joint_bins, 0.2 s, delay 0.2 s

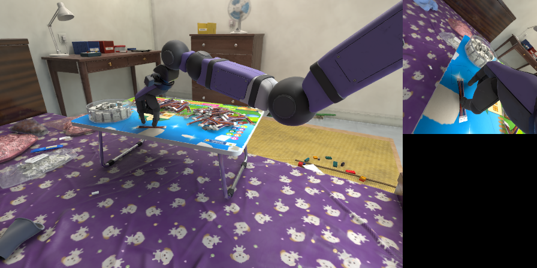R joints 17 40 70 -14 -73 9, 681 -162 237, -1 1 -100, 98 -19 -1, 16, tips 15 23 122, 15 72 123, 6 36 87, -9 31 78, -18 32 71. Torso joints 43. Base. Camera 244 413 494, 37 -84 -40, -92 -40 -1

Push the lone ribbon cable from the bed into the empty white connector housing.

120 130 125 170 132 107 47 128 128 128 128 128 128 128 128 128 128 128 128 128 128 128 128 128 128 128
